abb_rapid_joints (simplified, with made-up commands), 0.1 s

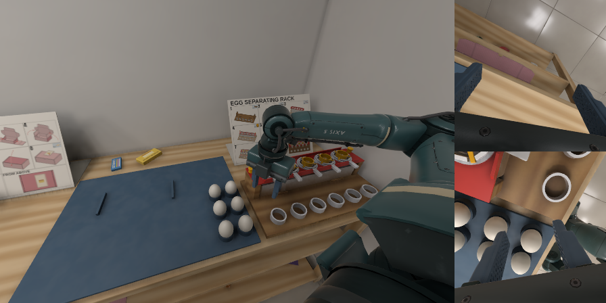R joints 92 78 -90 130 -89 92 121, 335 -307 146, 0 -1 -100, -93 -36 0, 53. L joints 48 102 -40 114 101 -94 15, 314 474 208, 0 0 -100, 0 100 0, 110. Torso joints 387. Base. Head -31 35. Camera 105 -45 512, 70 -41 -58, -51 -86 0
T_ROB_R: MoveAbsJ [92.1,78.2,-89.8,129.8,-88.5,91.8,120.7], v10, fine, tool0;
T_ROB_R: g_MoveTo 53.3;
T_ROB_L: MoveAbsJ [47.6,102.3,-39.9,113.5,100.9,-94.3,15.4], v10, fine, tool0;
T_ROB_L: g_MoveTo 110.0;
Set_torso [387.1];
Set_base [0.0,0.0,0.0];
Set_head [-30.5,35.5];

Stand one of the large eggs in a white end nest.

T_ROB_R: MoveAbsJ [89.6,70.7,-91.4,133.1,-91.1,88.9,126.9], v400, fine, tool0;
T_ROB_L: MoveAbsJ [47.6,102.4,-40.0,113.6,100.9,-94.2,15.4], v10, fine, tool0;
Set_base [0.0,0.1,0.0];
